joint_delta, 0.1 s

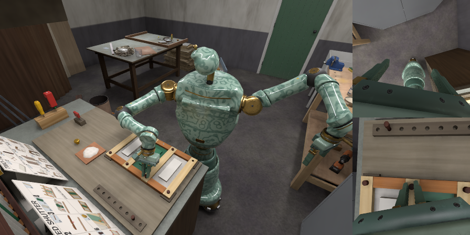R joints 79 45 -72 113 93 -108 98, 533 -191 69, 37 1 -93, 1 -100 -1, 14. L joints 41 131 -39 113 149 -91 67, 283 538 217, 0 0 -100, 70 -71 0, 110. Torso joints 284. Base. Camera 978 119 827, -75 -26 -61, -34 94 1

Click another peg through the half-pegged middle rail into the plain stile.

R494500499500491505498491 L499500501500500500500500 B500500500
